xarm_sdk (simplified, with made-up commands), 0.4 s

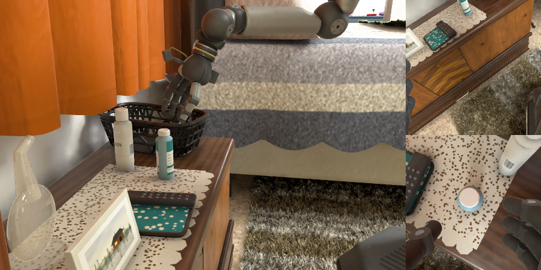R 556 -462 171, 44 -11 -89, -23 -97 0, 66, tips 0 -44 145, 23 40 146, 0 40 146, -23 40 146. L 364 61 254, 34 -77 -55, -92 -17 -34, 126, tips 0 76 145, 23 -74 147, 0 -74 147, -23 -74 147. Camera 1036 353 414, -54 -79 -31, -83 56 0
right.set_servo_cartesian([556.2, -461.8, 171.0, 179.8, -26.7, -13.2])
right.set_gripper_position(447)
right.move_thumb(0.0, -44.3, 144.7)
right.move_index(23.0, 39.7, 146.3)
right.move_middle(0.0, 39.7, 146.3)
right.move_ring(-23.0, 39.7, 146.3)
left.set_servo_cartesian([364.5, 61.5, 253.7, -147.7, -49.8, -105.6])
left.set_gripper_position(850)
left.move_thumb(0.0, 75.8, 144.9)
left.move_index(23.0, -74.1, 146.5)
left.move_middle(0.0, -74.1, 146.5)
left.move_ring(-23.0, -74.1, 146.5)

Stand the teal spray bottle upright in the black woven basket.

right.set_servo_cartesian([564.3, -463.1, 168.6, 179.8, -26.6, -13.2])
right.set_gripper_position(458)
right.move_thumb(0.0, -43.8, 144.3)
right.move_index(23.0, 41.4, 146.5)
right.move_middle(0.0, 41.4, 146.5)
right.move_ring(-23.0, 41.4, 146.5)
left.set_servo_cartesian([364.0, 61.6, 253.9, -147.5, -49.9, -105.8])
